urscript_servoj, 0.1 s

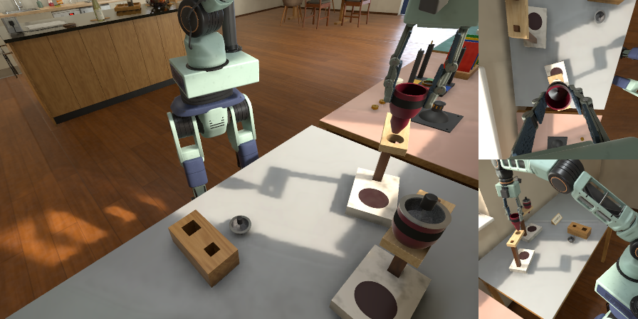R joints -30 50 -30 52 26 86 60, 625 204 1128, -6 5 -100, -80 -60 2, 53. Torso joints 440. Base. Camera 914 -264 1342, -74 29 -61, 42 91 -7
servoj([-0.5284, 0.8798, -0.5284, 0.9030, 0.4607, 1.4989, 1.0387])
rq_move(158)
set_torso([0.440])
set_base([0.000, 0.000, 0.0000])

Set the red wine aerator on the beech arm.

servoj([-0.5323, 0.8832, -0.5235, 0.9185, 0.4656, 1.4755, 1.0373])
rq_move(175)
set_base([0.000, 0.000, -0.0001])
